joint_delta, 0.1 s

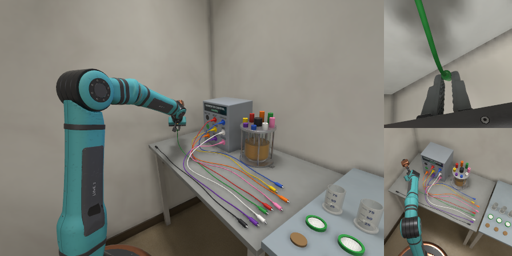R joints -52 10 103 40 37 -55, 480 684 873, 3 67 -74, -99 13 7, 12. Base. Camera 345 -469 1251, 19 93 -31, 97 -22 -7

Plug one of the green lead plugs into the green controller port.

R490488493344463710488 B500500500
